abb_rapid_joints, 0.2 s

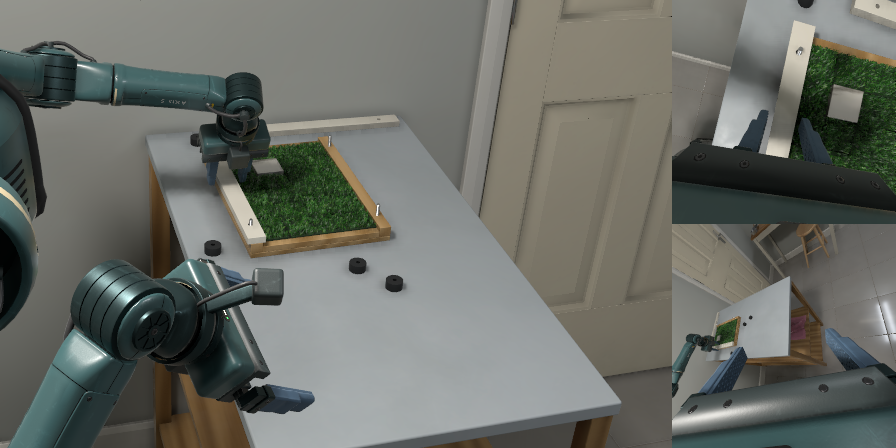R joints -14 53 59 140 -84 89 29, 332 -337 368, 70 40 -59, 18 -90 -40, 110. L joints 47 49 -50 64 -140 86 100, 511 520 45, 0 41 -91, 100 1 0, 44. Torso joints 467. Base. Camera 85 -1105 1001, 31 79 -53, 94 -32 7
T_ROB_R: MoveAbsJ [-14.2,52.9,59.4,140.2,-84.3,89.1,28.6], vmax, fine, tool0;
T_ROB_R: g_MoveTo 110.0;
T_ROB_L: MoveAbsJ [46.7,48.8,-49.7,63.8,-140.5,86.1,99.7], vmax, fine, tool0;
T_ROB_L: g_MoveTo 43.8;
Set_torso [466.9];
Set_base [0.0,0.0,0.0];

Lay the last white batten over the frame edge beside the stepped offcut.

T_ROB_L: MoveAbsJ [46.9,49.2,-49.6,64.7,-140.4,86.9,99.7], vmax, fine, tool0;
Set_base [0.0,0.1,0.0];
